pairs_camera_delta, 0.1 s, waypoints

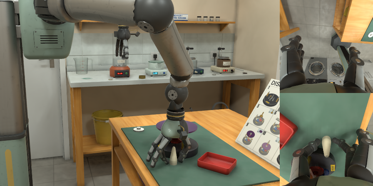R 117 227 1016, -1 98 21, -96 5 -27, 32, tips 0 -26 145, 23 84 142, 0 24 147, -23 84 142. L -92 -215 1663, -1 98 22, 28 21 -94, 126, tips 0 76 145, 23 -74 147, 0 -74 147, -23 -74 147. Base. Camera 1320, 1 -98 -22

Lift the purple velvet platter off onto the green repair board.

R: position x=+0 y=+0 z=+0 rotation rx=+0.3 ry=+0.6 rz=-0.2 grip=+7 thumb thumb_x=+0 thumb_y=-2 thumb_z=-1 index index_x=+0 index_y=+12 index_z=-8 middle middle_x=+0 middle_y=+3 middle_z=+0 ring ring_x=+0 ring_y=+12 ring_z=-8 | L: position x=+0 y=+0 z=+0 rotation rx=+0.0 ry=+0.0 rz=-0.1 | base forward=+1 left=+1 turn_left=+0.0
